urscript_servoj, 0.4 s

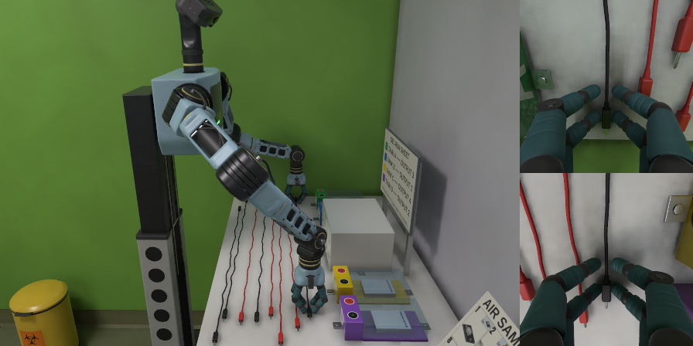R joints 61 51 -113 85 69 -44 46, 393 -300 15, 0 0 -100, 100 2 0, 11, tips 19 -14 131, 19 13 131, -19 14 131, -19 -14 131. L joints 0 32 -1 74 33 -76 -7, 381 439 15, 0 0 -100, -100 -2 0, 12, tips 19 13 131, 19 -15 131, -19 -14 131, -19 15 131. Torso joints 857. Base. Camera 323 -1250 763, -6 94 -34, 100 5 -2
servoj([1.0586, 0.8824, -1.9736, 1.4769, 1.2114, -0.7746, 0.8017]) # right
rq_move(230) # right
set_thumb([0.019, -0.014, 0.131]) # right
set_index([0.019, 0.013, 0.131]) # right
set_middle([-0.019, 0.014, 0.131]) # right
set_ring([-0.019, -0.014, 0.131]) # right
servoj([-0.0064, 0.5631, -0.0106, 1.2887, 0.5811, -1.3191, -0.1221]) # left
rq_move(228) # left
set_thumb([0.019, 0.013, 0.131]) # left
set_index([0.019, -0.015, 0.131]) # left
set_middle([-0.019, -0.014, 0.131]) # left
set_ring([-0.019, 0.015, 0.131]) # left
set_torso([0.857])
set_base([0.000, 0.000, 0.0000])

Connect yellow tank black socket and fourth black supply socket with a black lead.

servoj([1.0571, 0.8775, -1.9740, 1.4710, 1.2083, -0.7738, 0.8047]) # right
rq_move(255) # right
set_thumb([0.019, -0.005, 0.131]) # right
set_index([0.019, 0.005, 0.131]) # right
set_middle([-0.019, 0.014, 0.132]) # right
set_ring([-0.019, -0.014, 0.132]) # right
servoj([-0.0019, 0.5609, -0.0135, 1.2791, 0.5800, -1.3153, -0.1246]) # left
rq_move(255) # left
set_thumb([0.019, 0.007, 0.131]) # left
set_index([0.019, -0.008, 0.131]) # left
set_base([0.000, 0.000, 0.0001])
